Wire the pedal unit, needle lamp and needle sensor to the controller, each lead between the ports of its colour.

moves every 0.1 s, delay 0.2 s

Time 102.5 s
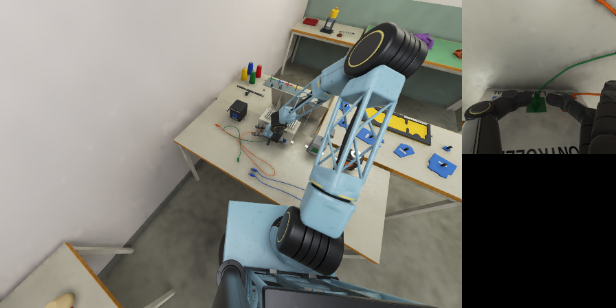C558 R571714419509594532414491551023t500476658i530622660m500522660r470624658e593545350

R477486484500524499500
R480492487500527499500
R481494490500528499500
R482495491500528499500
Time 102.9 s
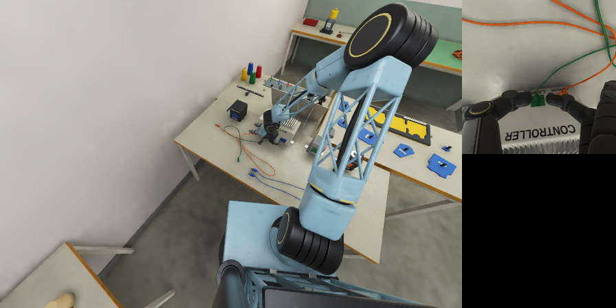C558 R563706411517594530429491570023t500476658i530622659m500522660r470624658e585540348

R482496492500527499500
R483497492500527499500
R484497493499528499500
R484497493499528499500
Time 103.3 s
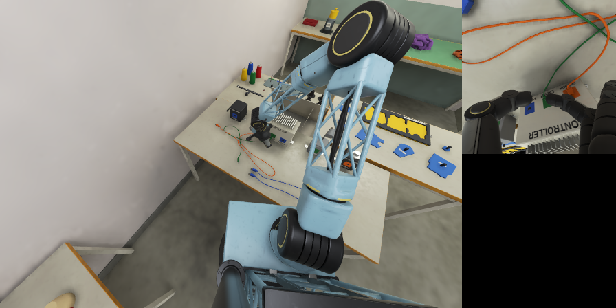C558 R555704407530593519467491594023t500476658i530622659m500522660r470624658e574540351

R484498493499527499500
R484499493500527499500
R484499494500527500500
R485499495500527500500
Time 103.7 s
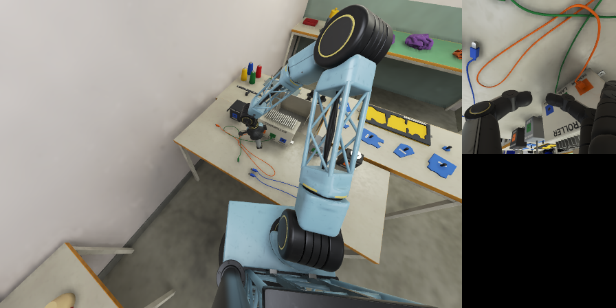C558 R548703403536593505508492599023t500476658i530622659m500522660r470624658e569543355

R486499494499527500500
R485499494499527500500
R485500495500527500500
R485501494500527500500
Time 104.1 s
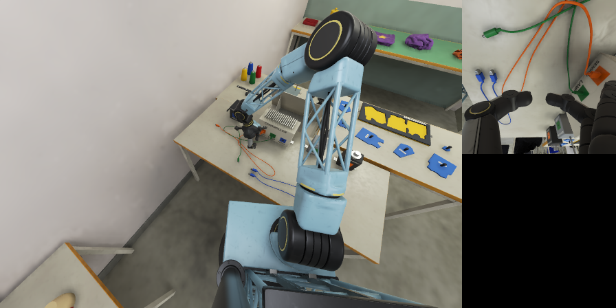C558 R542702401536593492542492590023t500476658i530622659m500522660r470624658e567546357

R485501493499527500500
R483500494499527500500
R483501493500527500500e496504503
R482502493500527501500e496503502
